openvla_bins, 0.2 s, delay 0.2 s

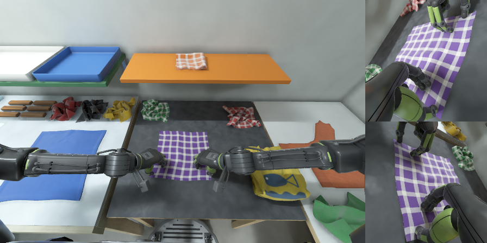R 91 208 608, 0 65 76, -77 -48 42, 35, tips 14 23 124, 24 72 125, 6 73 125, -10 40 66, -21 39 59. L -113 204 611, 0 65 76, -68 55 -48, 36, tips 15 -22 125, 23 -72 125, 6 -73 125, -10 -40 66, -21 -39 59. Base. Camera 610, 0 -66 -75

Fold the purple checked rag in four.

126 127 129 128 128 128 68 128 128 128 128 126 128 128 126 128 128 128 128 128 128 128 130 126 130 128 128 128 64 128 127 128 128 130 128 128 130 128 128 128 128 128 128 128 128 128 128
